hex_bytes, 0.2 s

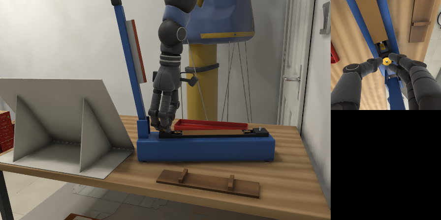R -10 246 738, -11 99 5, -44 -1 -90, 14, tips 0 -19 176, 15 16 178, -15 18 178. Base. Camera 356, -1 27 96, 100 4 0

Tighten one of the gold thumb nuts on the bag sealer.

800800800800800800DDA8007D5806800822805800825804800800800
